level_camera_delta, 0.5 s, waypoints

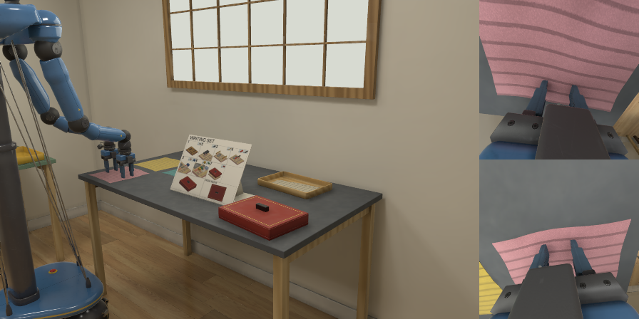R -650 641 2216, 0 100 0, -69 0 -72, 45. L -776 641 2336, 0 100 0, -69 0 -72, 45. Base. Camera 654, 0 25 97, 100 2 0

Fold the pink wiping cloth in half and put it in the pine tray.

R500503499500500500495 L500503500500500500494 B500500500
